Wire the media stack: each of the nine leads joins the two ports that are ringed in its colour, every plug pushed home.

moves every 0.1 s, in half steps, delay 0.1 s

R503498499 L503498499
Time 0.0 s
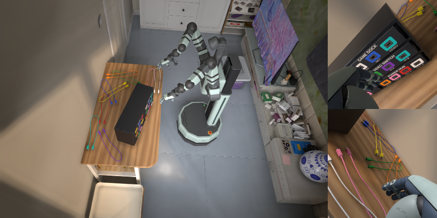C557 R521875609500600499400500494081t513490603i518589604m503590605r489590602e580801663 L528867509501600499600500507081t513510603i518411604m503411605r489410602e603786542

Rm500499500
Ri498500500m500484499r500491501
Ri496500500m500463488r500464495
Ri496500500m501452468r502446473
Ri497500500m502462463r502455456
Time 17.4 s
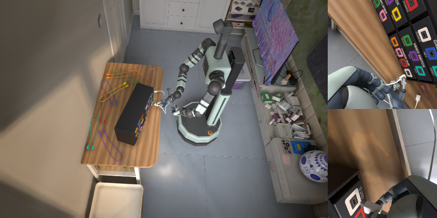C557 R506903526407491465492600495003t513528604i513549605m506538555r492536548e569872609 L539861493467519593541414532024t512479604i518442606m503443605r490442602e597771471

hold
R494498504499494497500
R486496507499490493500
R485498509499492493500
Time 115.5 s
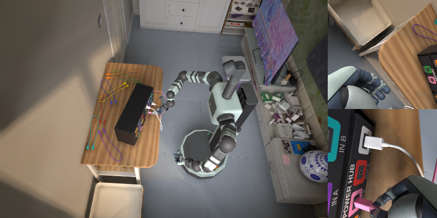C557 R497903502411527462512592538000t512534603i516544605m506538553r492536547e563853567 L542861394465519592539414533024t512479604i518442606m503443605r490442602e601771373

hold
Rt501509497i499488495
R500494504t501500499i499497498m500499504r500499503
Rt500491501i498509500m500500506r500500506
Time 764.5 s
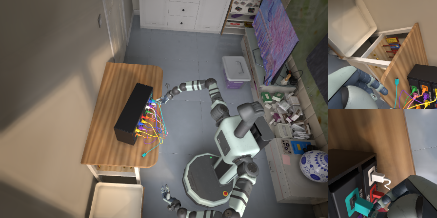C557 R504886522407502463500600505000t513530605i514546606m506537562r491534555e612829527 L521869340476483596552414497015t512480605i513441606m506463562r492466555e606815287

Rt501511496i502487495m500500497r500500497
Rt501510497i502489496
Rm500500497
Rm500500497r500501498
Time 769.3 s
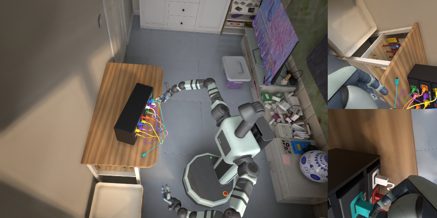C557 R503886525409501459499600504000t512532605i514543606m506537557r491535551e608828527 L522869340476483596552414497015t512480605i513441606m506463562r492466555e606815287

R497498497
R498498495
R500498494
hold
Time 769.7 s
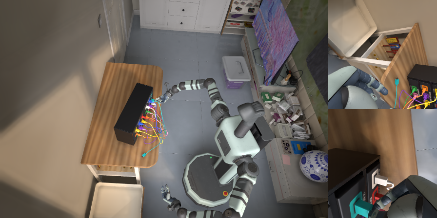C557 R503887524409500459498600505000t513531605i515543605m506537557r491535551e609828527 L521869340476483596552414497015t512480605i513441606m506463562r492466555e606815287

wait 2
Rt500506498i500495498m500500501r500500501
R501498496t500497499i499506500m500500503r500499502
Rt499489500i498516501m500500505r500499504
Rt500487500i499518500r500499504
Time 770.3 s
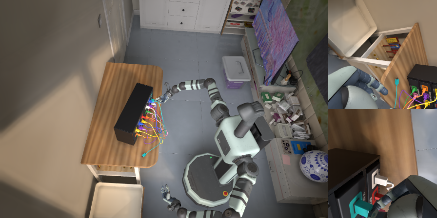C557 R503887524409500459498600505000t513529604i514545605m506537559r491534552e610829527 L521869340476483596552414497015t512480605i513441606m506463562r492466555e606815287

Rt500488500i499516500
R503496497t500494500i500507499
hold
R503498499
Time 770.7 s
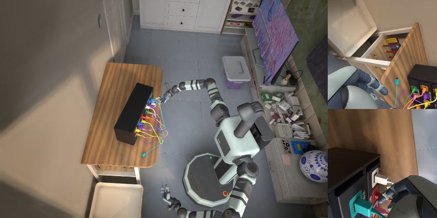C557 R503886524409500458498600504019t513517605i513562605m506537562r491533556e610829527 L521869340476483596552414497015t512480605i513441606m506463562r492466555e606815287

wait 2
R504498500
R506496500
R518494503
R531490504
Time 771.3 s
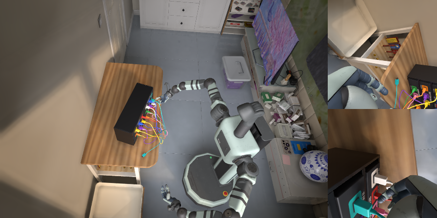C557 R504886524409500459498600504020t513517605i513561605m506537562r491534556e610829527 L521869340476483596552414497015t512480605i513441606m506463562r492466555e606815287

R546482508501498498500
R561474509501496498500
R567462505504490495500
R566448503511482489500
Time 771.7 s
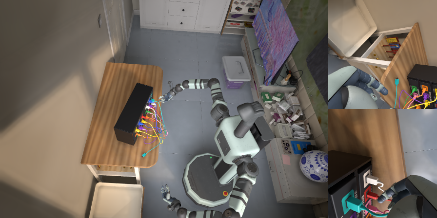C557 R513883526410501457499600505020t513517605i513561605m506537562r491534556e619829527 L521869340476483596552414497015t512480605i513441606m506463562r492466555e606815287

R555434492516472487500
R544422481519462484500
R532418463523456490500e491446501
R519418443522452498500e487450501
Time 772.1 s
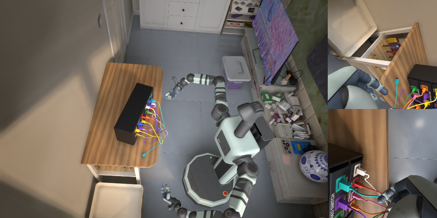C557 R526870524420515442506598517020t513517605i513562605m506537562r491534556e626820527 L521869340476483596552414497015t512480605i513441606m506463562r492466555e606815287

R507424425520452508500e487472501
R494432409517452518500e484490502
R484446396513456527500
R478460390509458532500
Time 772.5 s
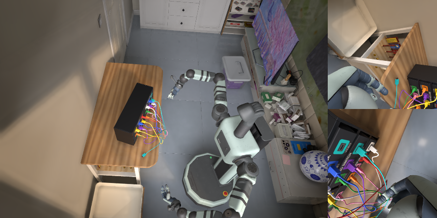C557 R528854508444523421492594533020t513517605i513562605m506537562r491534556e623813527 L521869340476483596552414497015t512480605i513441606m506463562r492466555e606815287

R473470386507460535500
R471482380507462537500
R471494380507466537500
R471504378509470536500
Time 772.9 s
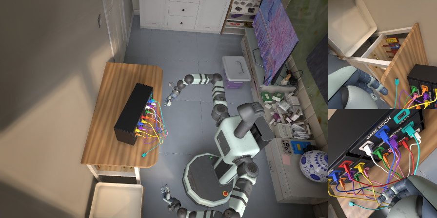C557 R522848479467517407455584531020t513517605i513562605m506537562r491534556e616817528 L521869340476483596552414497015t512480605i513441606m506463562r492466555e606815287

R473514381513478533500
R474526384518486531500
R472538387526496528500
R473548392532506522500
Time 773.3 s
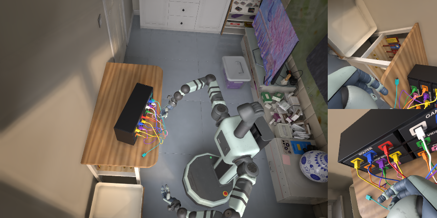C557 R516851456477520405434569530020t513517605i513562605m506537562r491534556e606818527 L521869340476483596552414497015t512480605i513441606m506463562r492466555e606815287

R471560400538514518500
R468568407542520515500
R465576417546522514500e347526408
R458582427546520514500e359536385
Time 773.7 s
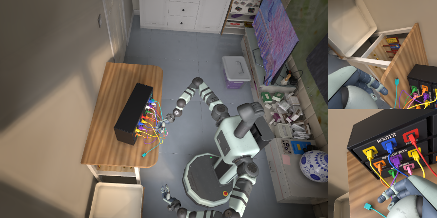C557 R509865434466541415429548552020t513517605i513562605m506537562r491534556e579821518 L521869340476483596552414498015t512480605i513441606m506463562r492466555e606815287

R453590436543516515500
R450594447540512518500
R453588462536508519500
R457580472530506516500
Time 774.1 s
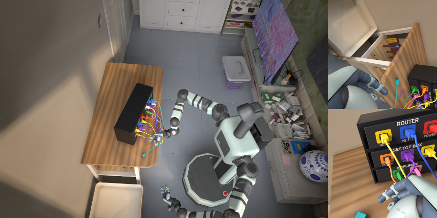C557 R497888419450561439433517572020t513517605i513562605m506537562r491534556e552831489 L521869339476483596552414497015t512480605i513441606m506463562r492466555e606815287

R466560484521504513500
R476540490514502508500
R486520497507500505500
hold
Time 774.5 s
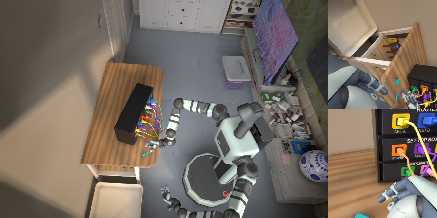C557 R490899416443565449434501575020t513517605i513562605m506537562r491534556e548834480 L521869339476483596552414497015t512480605i513441606m506463562r492466555e606815287

hold
R502498501500500500500
hold
hold
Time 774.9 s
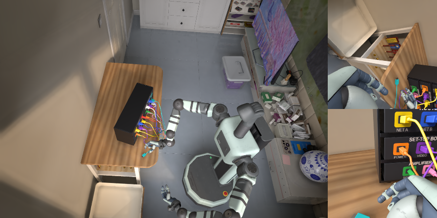C557 R489900416443565450434500575020t513517605i513562605m506537562r491534556e547833479 L521869339476483596552414497015t512480605i513441606m506463562r492466555e606815287

hold
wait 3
R497506497
R490514492
R484524487
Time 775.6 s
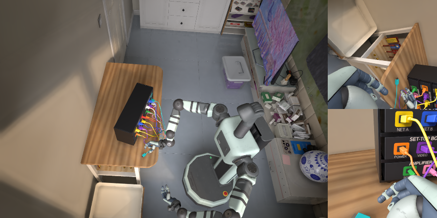C557 R489901416443565450434500575020t513517605i513562605m506537562r491534556e547834478 L521869339476483596552414497015t512480605i513441606m506463562r492466555e606815287

R481532484
R486534488
R493532495500502500500
R499524502
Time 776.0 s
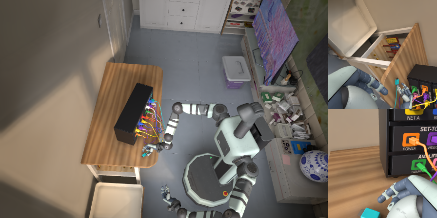C557 R485908412443565450434500575020t513517605i513562605m506537562r491534556e546837470 L521869339476483596552414497015t512480605i513441606m506463562r492466555e606815287

R501516503500500500500
R502508501
R502506501
hold
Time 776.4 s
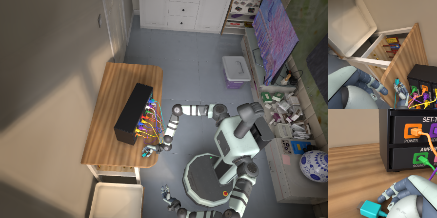C557 R485911412443565450434500575019t514517605i513562605m506537562r491534556e546837469 L521869339476483596552414497015t512480605i513441606m506463562r492466555e606815287

hold
Rt498500500
Ri499499501
Rt497501500
hold
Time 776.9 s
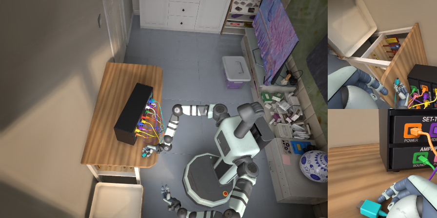C557 R485911412443565450434500575019t514517605i513561605m506537562r491534556e546837469 L522869339476483596552414497015t512480605i513441606m506463562r492466555e606815287

hold
Rt497501499
Rt498503500i500496500
R504504501t499506500i500493500
R504502501t499505500i500493499
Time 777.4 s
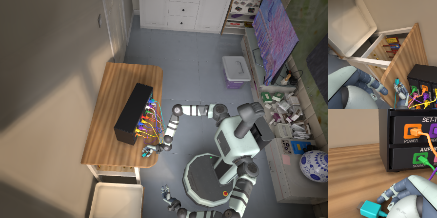C557 R484911412442565450434499575019t513517605i513561606m506537562r491534556e546837469 L522869339476483596552414497015t512480605i513441606m506463562r492466555e606815287

Rt499506500i500491499
Rt499506499i500492499
Rt499505500
Rt499502499i500498499
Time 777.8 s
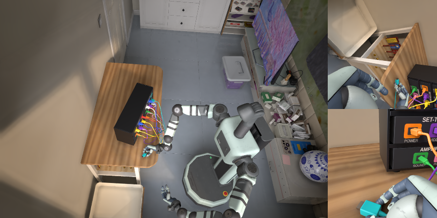C557 R485911412443565450434500575010t514522605i513553606m506537562r491534556e546837469 L521869339476483596552414497015t512480605i513441606m506463562r492466555e606815287

Rt499508498i501492498r500500499
Rt500514496i502486495m500500497r500500497
Rt501517495i503483494
hold
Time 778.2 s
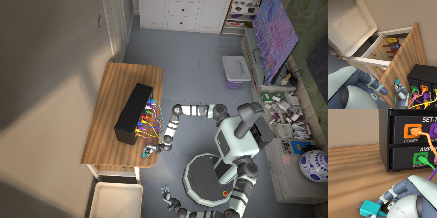C557 R485911412443565450434500575008t514524605i513552605m506537561r491534555e546837469 L521869339476483596552414497015t512480605i513441606m506463562r492466555e606815287

R504498501t500516495m500500497r500500498
R502494501r500500498
R501482503t500514496i502486495m500500497r500500498
R501470503t500509498i500491498m500500497r500500498
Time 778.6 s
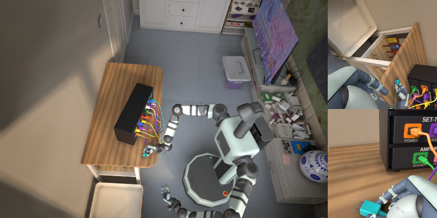C557 R485911412443566450434500575007t513524604i514551605m506537557r491534552e546837469 L521869339476483596552414497015t512480605i513441606m506463562r492466555e606815287

R504460501t500508498i500492498r500500498
R504456500r500501498
R504462500
R503474499r500501499
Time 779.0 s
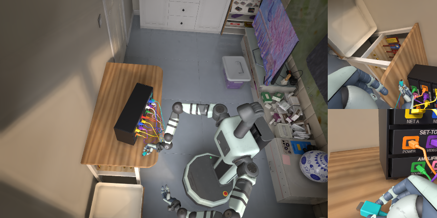C557 R485903412443565450434500575008t513524605i513552606m506537555r491534549e546835473 L521869339476483596552414497015t512480605i513441606m506463562r492466555e606815287

R502486501
hold
hold
hold
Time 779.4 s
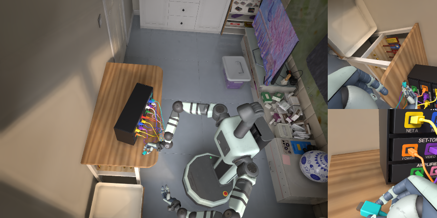C557 R485900412443565450434500575008t513524605i513552606m506537555r491535548e546834474 L521869339476483596552414497015t512480605i513441606m506463562r492466555e606815287

hold
hold
R501500503
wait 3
R506492502503496503500
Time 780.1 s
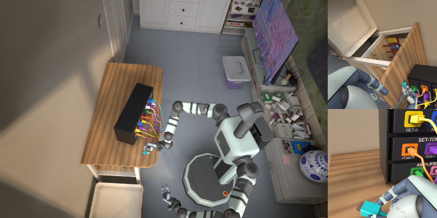C557 R485900412443565450434500575008t513524605i513552606m506537555r491535548e546834474 L521869339476483596552414497015t512480605i513441606m506463562r492466555e606815287

R509486506504488506500
R516474509509478510500
R523462513512468513500
R529452520513462516500e501408520
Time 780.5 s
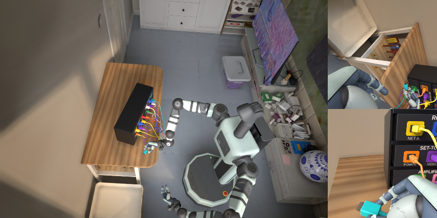C557 R488896413446565447426492566008t513524605i513552606m506537555r491535548e546828476 L521869339476483596552414497015t512480605i513441606m506463562r492466555e606815287

R533444524515460517500e508408518
R536436534513464516500r500501500e515416521
R536428540509472510500t501508498e526422528
R535426547506486500500
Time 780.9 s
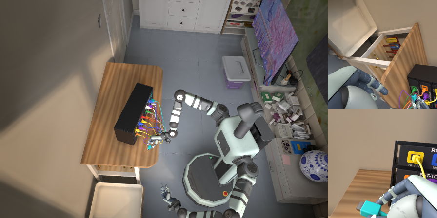C557 R495884419454565440412477542008t513524605i513552606m506537555r491535548e547808481 L521869339476483596552414497015t512480605i513441606m506463562r492466555e606815287

R532428550503500493500t501510497i502489496m500501499r500500499
R528438548500514485500t501508498i502492497e552432543
R525446545497524481500t501509498i502491497e538418498
R519452544496532479500t501512497i501490497e526422474
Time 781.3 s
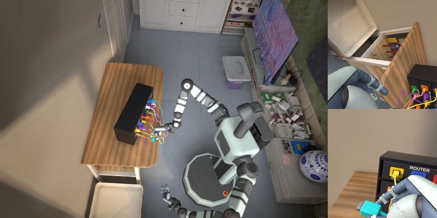C557 R502870429457569441412483544009t513523605i513551605m506538554r491535548e558793492 L521869340476483596552414497015t512480605i513441606m506463562r492466555e606815287

R515454547494538478500t501513496i501488496r500501500e519428458
R513456553494546478500t502514496i502486495m500500499e516434450
R512458555494550478500t502515496i503485495e517440448
R514462557493552480500t502516495i503484494r500500499
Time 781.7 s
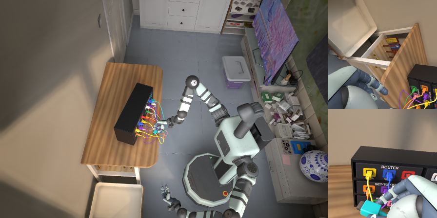C557 R505861439454574451427500568008t513524604i513552605m506538553r491536547e564777486 L521869339476483596552414497015t512480605i513441606m506463562r492466555e606815287

R515466558493556484500t501516495
R517470561494556487500
R516472562499556491500
R519478566505554493500
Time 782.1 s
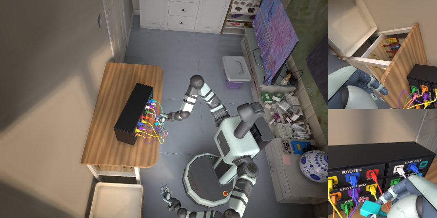C557 R509853455445578470465511593008t513525604i514552606m506538553r492536547e569766477 L521869339476483596552414497015t512480605i513441606m506463562r492466555e606815287

R522484574511552494500
R522490580517548496500e496486447
R522496584520542497500t502513496i502486495e495486438
R523500587519538495500t502512497i501488496e491496453
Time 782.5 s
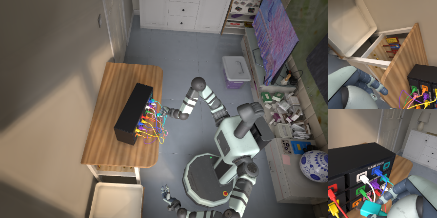C557 R512851470442581496497503600008t513525604i514552606m506538553r492536547e570763470 L521869340476483596552414497015t512480605i513441606m506463562r492466555e606815287

R522506589513532494500t502513496i501486495e489508491
R520508594509526495500t501512497i501488496
R519510598499524497500t501508498i501493498
R518512600491522501500m500500501r500500501
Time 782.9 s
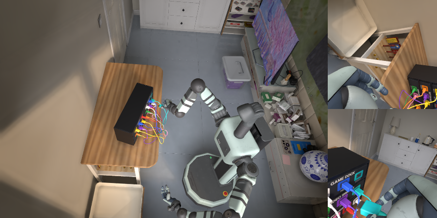C557 R517853490446583516520494598008t513524605i513552605m506538553r492536547e569763468 L521869339476483596552414497015t512480605i513441606m506463562r492466555e606815287

R515516597486518503500
R507518594484516507500i501492498
R495524587485514511500
R483532575490512515500
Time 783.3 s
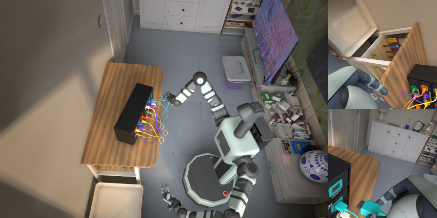C557 R519857511446583514533505594008t513524604i513552606m506538554r491536547e574766485 L521869340476483596552414497015t512480605i513441606m506463562r492466555e606815287

R471536555499508519500t500508498i501491497r500500501
R463538537510506519500
R465532516513502516500
R469526502514500512500i501492498
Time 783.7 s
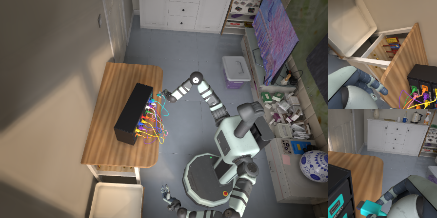C557 R511865522437575519538509592008t513524604i513552605m506538554r491536548e570774492 L521869340476483596552414498015t512480605i513441606m506463562r492466555e606815287

R479516498511500509500
R491508496507500505500
R496502499503500503500
hold
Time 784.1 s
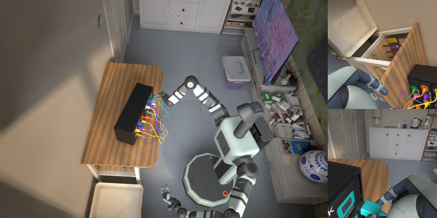C557 R507868522433570524537504593008t513524604i513552606m506538554r491536548e563780488 L521869340476483596552414497015t512480605i513441606m506463562r492466555e606815287

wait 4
R504496500
hold
hold
hold
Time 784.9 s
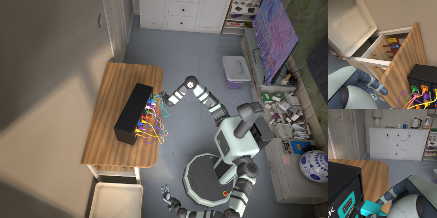C557 R507868522432570524537505593008t513524604i513552606m506538554r491536548e562780488 L521869340476483596552414497015t512480605i513441606m506463562r492466555e606815287

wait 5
R497500501
R493500501501498498500
R488500502500496494500
R487500501500496494500
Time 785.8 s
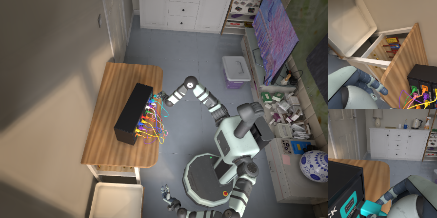C557 R505868522433571523536504593008t513524604i513552606m506538554r491536548e562780487 L521869340476483596552414497015t512480605i513441606m506463562r492466555e606815287

R488500502501496496500
R493500501501498496500
hold
hold
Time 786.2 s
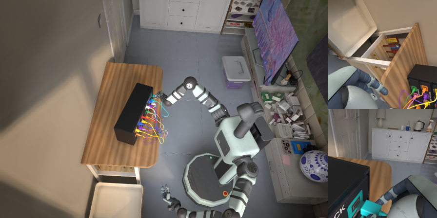C557 R503869523435573522535502594008t513524604i513552606m506538554r491536548e561781487 L521869340476483596552414497015t512480605i513441606m506463562r492466555e606815287

R502498501
Rt499507498
hold
hold
R500498500499500497500
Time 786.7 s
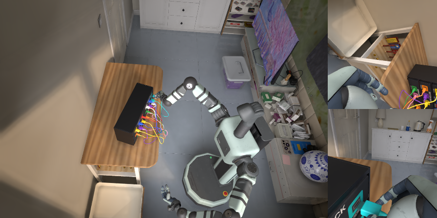C557 R503869523435573522535502594008t512524604i513552606m506538554r491536548e561781486 L521869340476483596552414497015t512480605i513441606m506463562r492466555e606815287

R500498500500502496500
R497496501
R497498501
R497498501
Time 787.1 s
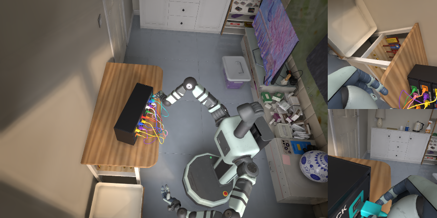C557 R502869523437574523535501593009t512524604i513552606m506538554r491536548e560781486 L521869340476483596552414497015t512480605i513441606m506463562r492466555e606815287

R497498501
R499496502
Rt502508499
R499500502
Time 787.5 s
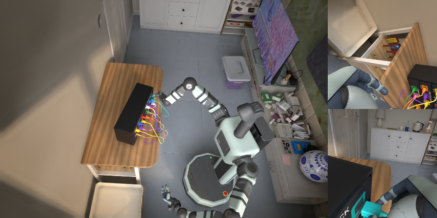C557 R502868523437574523536501593008t511524604i513552606m506538554r491536548e560781486 L521869340476483596552414497015t512480605i513441606m506463562r492466555e606815287

R497502501
Rt503509498i502491498
R496498499t504510497i502489497r500500499
R494496500t504512497i502488496
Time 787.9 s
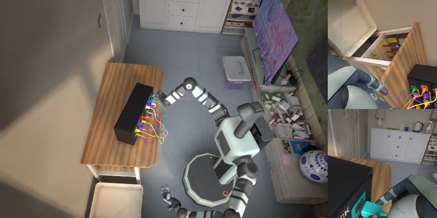C557 R501869523437574523536501593008t511524605i513552606m506538554r491536548e560782486 L521869340476483596552414497015t512480605i513441606m506463562r492466555e606815287

R492496499t504512496i502486495m500500499
R492498499t504513496i502484494
Rt504515496i503483494
hold
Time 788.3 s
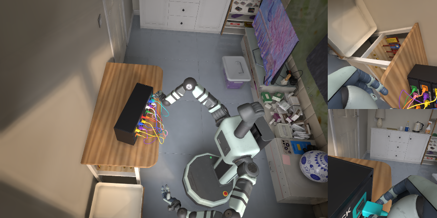C557 R501868523437575523536501593007t511525604i513553606m506538553r491536547e560782485 L522869340476483596552414497015t512480605i513441606m506463562r492466555e606815287

hold
R492500499t505515495
R488500497502500501500
R488500497507500499500
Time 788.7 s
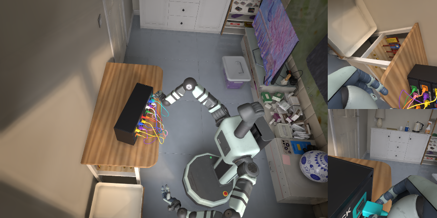C557 R501868523438575523536501593007t511526604i513553606m506538553r491536547e559782485 L522869340476483596552414497015t512480605i513441606m506463562r492466555e606815287

R488498497510498497500
R493498501497498503500
R495498502479500509500e527494541
R497500503489500506500
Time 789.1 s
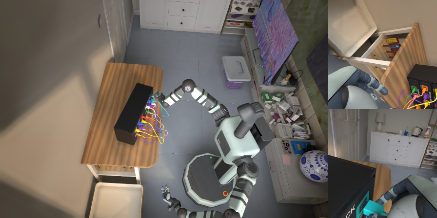C557 R500868523438575523536501593007t512526604i513553606m506538553r491536547e560782487 L521869339476482596552414497015t512480605i513441606m506463562r492466555e606815287

R495500502504498500500
hold
R494498498504500500500t505514496r500500499
hold
